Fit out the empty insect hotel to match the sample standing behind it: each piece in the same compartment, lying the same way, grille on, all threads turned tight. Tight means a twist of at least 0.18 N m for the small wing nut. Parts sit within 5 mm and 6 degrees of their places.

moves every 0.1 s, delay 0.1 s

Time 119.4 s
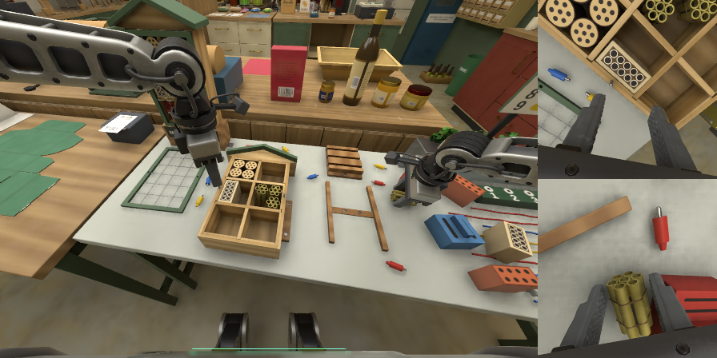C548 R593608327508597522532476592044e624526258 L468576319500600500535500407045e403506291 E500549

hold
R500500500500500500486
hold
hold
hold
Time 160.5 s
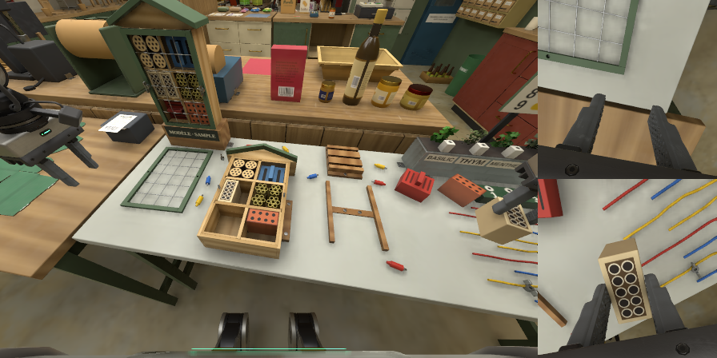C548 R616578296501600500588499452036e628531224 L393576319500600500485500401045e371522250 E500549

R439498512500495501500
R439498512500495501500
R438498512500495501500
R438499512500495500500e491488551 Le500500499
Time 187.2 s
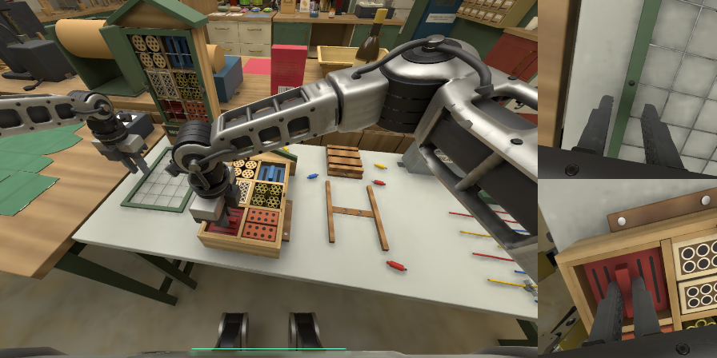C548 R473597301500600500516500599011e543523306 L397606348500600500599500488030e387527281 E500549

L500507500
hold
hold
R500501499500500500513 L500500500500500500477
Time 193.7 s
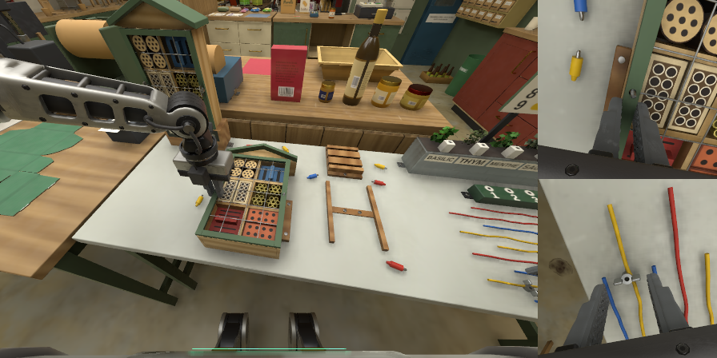C548 R637606269500600500518500598040e621538200 L465593319500600500599500484013e402514293 E500549

R500507500e500501500
L500500500
hold
hold
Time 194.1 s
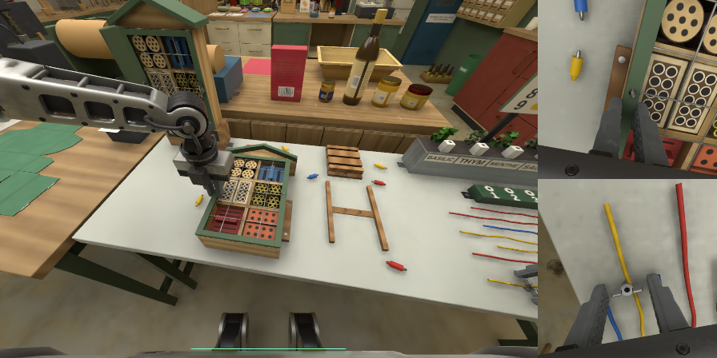C548 R637610269500600500518500598040e621539200 L465593319500600500599500484013e402514293 E500549

R500500500500500500480 L500501500500500500513
hold
hold
hold
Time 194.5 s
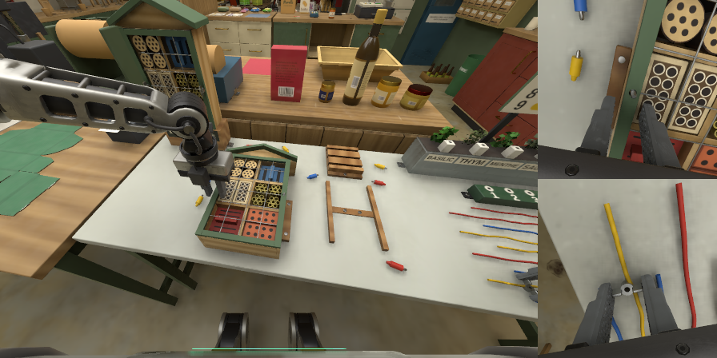C548 R637610269500600500518500598029e621539200 L465594319500600500599500484026e402514293 E500549

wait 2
R500494500 L500494500
R500487500 L500488501501501500500
R499475500 L498481510503505500500
R496465502e499499498 L496479520506510499514
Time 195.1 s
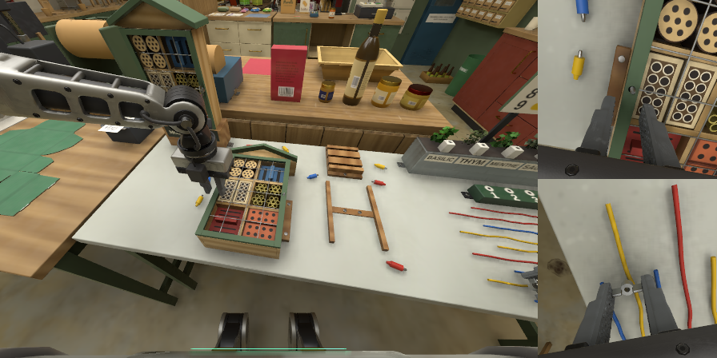C548 R637606269500600500518500598029e621538200 L465590319500600501599500483026e402513292 E500549

R483463506e500501501 L493485533510516497500
R469467512500499501500e503500507 L492493543514521495500
R455477518500498500500e507496514 L492498547515523493500
R445487521499498500500e510496521 L493499546514523492500e488511493
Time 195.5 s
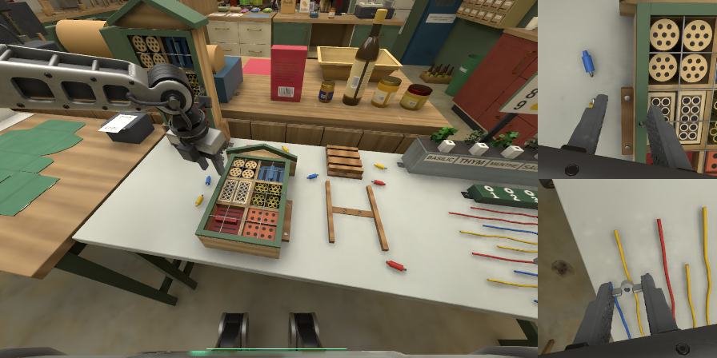C548 R627591273500600501517499599029e621538200 L462584335508598516591500458040e399512290 E500549

R440493522499497500500e512496529 L493499545513523491500e490511494
R439494523500497501500e513494538 L494499544513524490500
R439495523500497501500 L494499544512524489500
R440494523500497501500 L493499544511523488500
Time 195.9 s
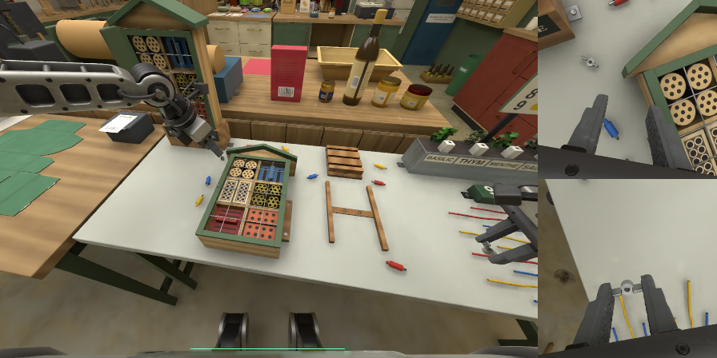C548 R602588282501600500513500599029e626536212 L459584354529592528571499429040e394518288 E500549

R440495523500497501500 L494502540510520489500
R439494523501497501500 L495504533508517490500
R439494523501497501500 L497507521504511494500
R439494523500497501500 L499510510
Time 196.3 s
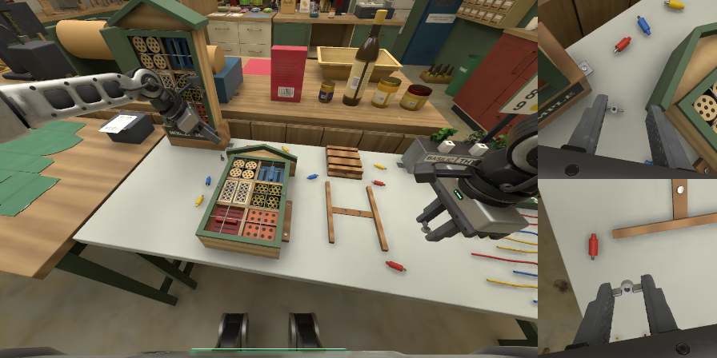C548 R576585292501600500508500600029e629529239 L457585370550582528549500413040e396529290 E500549

R439495523500497501500 L500507503
R439495523500497501500e465483570 L500503500501500500500
R439494524500497501500e458483564 L500500500
R439493524501497501500
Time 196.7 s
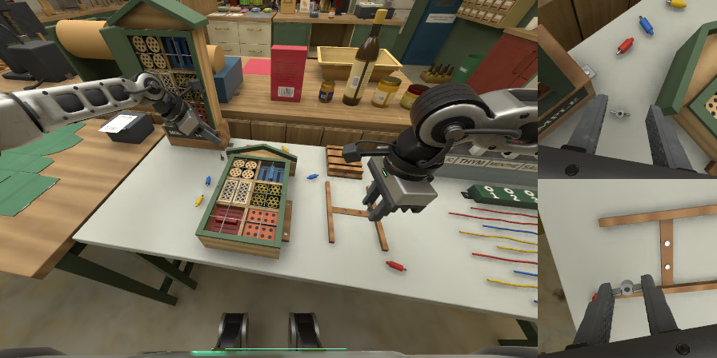C548 R550583301501600499503501600029e618521271 L457588371551581527547500412040e398531292 E500549

R439493524501498501500
R440494523500498501500
R443495522500498501500
R449496520501498501500
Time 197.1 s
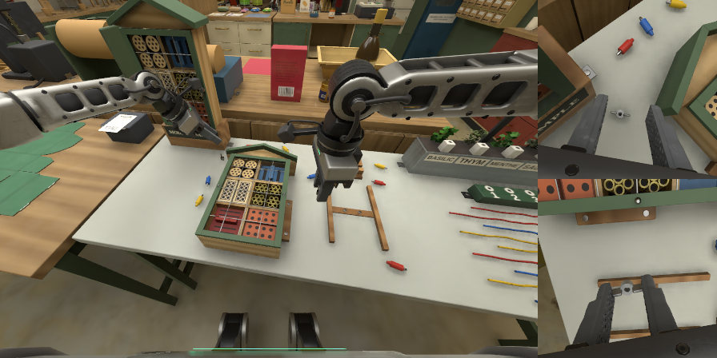C548 R524580311501600499500501600029e596517293 L457587371551581527547500412040e398531292 E500549

R461501516e461498518
R473507512501499500500e474500511
R486511507
R495512503
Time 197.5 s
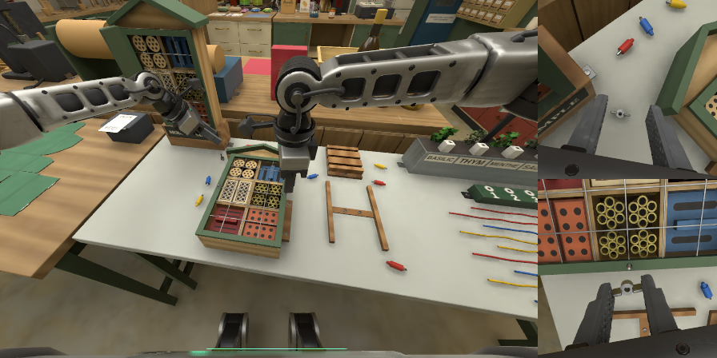C548 R509581317501600500498500600029e579516302 L457587371551581527547500412040e398531292 E500549

R499508501500500501500
hold
R500500501
hold
hold
